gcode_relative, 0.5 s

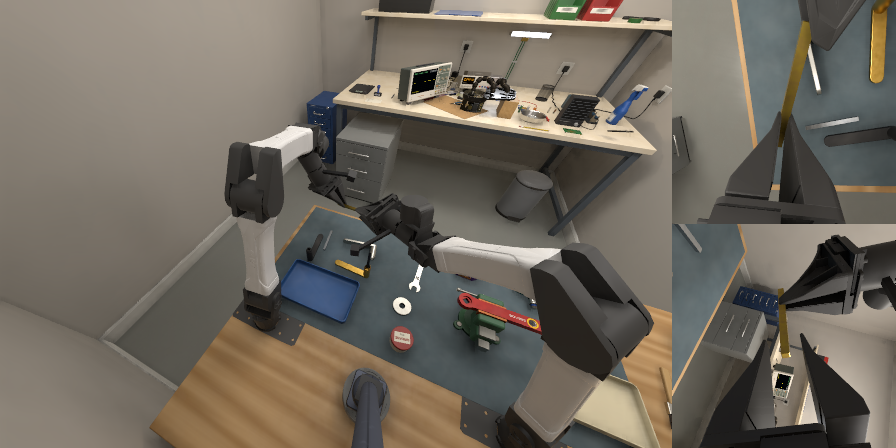R 389 161 161, 62 75 -24, -15 41 90, 31. L 427 229 146, 13 -41 -90, -92 30 -27, 7. Camera -87 32 643, 62 27 -73, 40 -92 0

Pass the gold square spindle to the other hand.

T1 G91 G1 X5.0 Y7.4 Z1.0 A0.6 B0.3 C0.1 S31.1
T2 G91 G1 X0.0 Y0.1 Z0.0 A0.0 B0.0 C0.0 S0.0
